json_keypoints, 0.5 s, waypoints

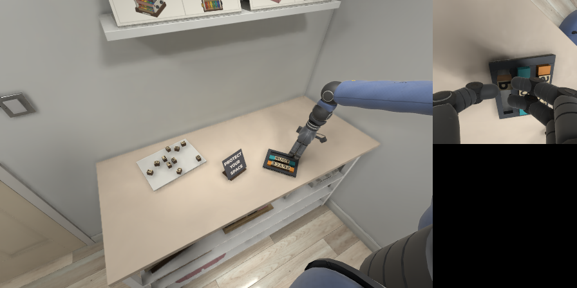R 656 -640 59, 6 17 -98, -62 78 10, 15, tips 0 -21 159, 15 19 161, -15 15 159. Camera 133 -37 808, 67 -23 -70, -32 -95 0
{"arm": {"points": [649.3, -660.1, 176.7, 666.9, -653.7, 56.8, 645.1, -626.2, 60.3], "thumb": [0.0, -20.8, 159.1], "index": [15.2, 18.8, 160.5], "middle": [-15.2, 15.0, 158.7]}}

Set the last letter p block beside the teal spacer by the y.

{"arm": {"points": [652.1, -654.0, 162.3, 662.3, -646.0, 42.6, 649.6, -630.3, 44.2], "thumb": [0.0, -16.9, 156.6], "index": [15.2, 14.0, 158.6], "middle": [-15.2, 14.9, 158.7]}}
